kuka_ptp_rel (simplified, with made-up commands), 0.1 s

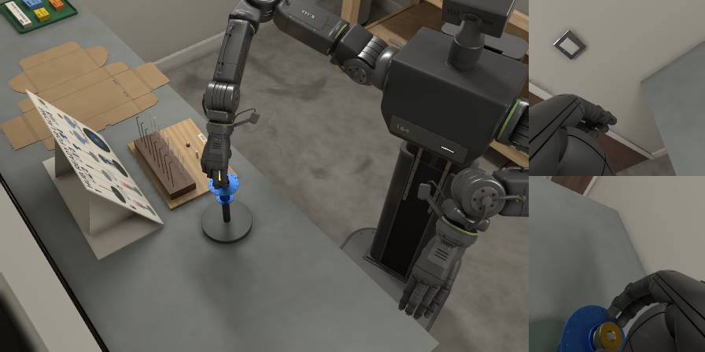R joints -13 109 -2 114 105 -32 -6, 464 -363 195, -1 -1 -100, 89 46 -1, 29, tips 13 18 104, 20 60 105, 5 61 105, -8 33 55, -18 33 50. L joints 129 43 -114 107 85 -68 64, 546 160 347, 0 0 -100, -100 0 0, 81, tips 13 10 103, 18 -89 104, 3 -90 105, -11 -90 102, -24 -88 86. Torso joints 783. Base. Camera 1061 201 1155, -52 -39 -76, -60 80 0

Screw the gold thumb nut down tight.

R: PTP_REL {A1 -7.83, A2 1.50, A3 6.78, A4 -4.65, A5 8.98, A6 -5.34, A7 -16.04}
R: GRIP(29.0)
L: PTP_REL {A1 -0.02, A2 0.02, A3 -0.01, A4 -0.04, A5 0.01, A6 0.03, A7 -0.06}
